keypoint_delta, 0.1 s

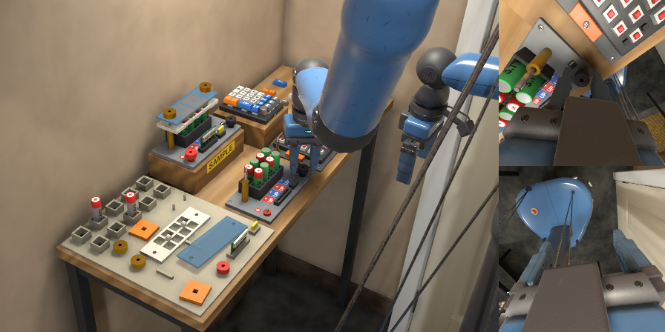R 363 777 1067, 0 100 0, 58 0 82, 94. L 144 841 1137, 0 100 0, 100 0 8, 33. Base. Camera 876, 2 60 80, 100 -3 0

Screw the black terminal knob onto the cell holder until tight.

R500500500 L500500500493500523508500477
